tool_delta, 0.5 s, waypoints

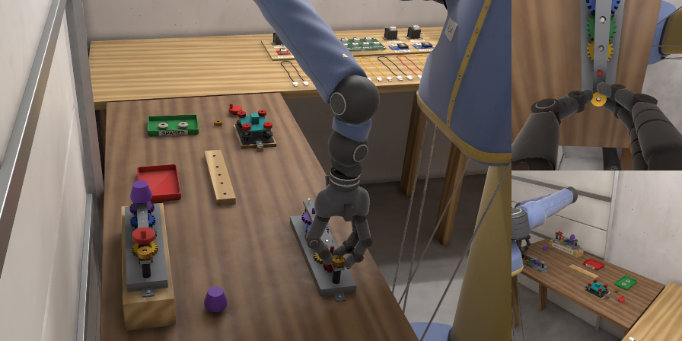R 187 828 1081, 0 100 0, 99 0 17, 11, tips 0 -18 175, 15 9 175, -15 22 179. Base. Camera 915, 1 50 87, 100 -2 0

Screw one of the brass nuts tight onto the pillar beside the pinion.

R498502500500500546490t500514494i500503501m500481493 B500500500
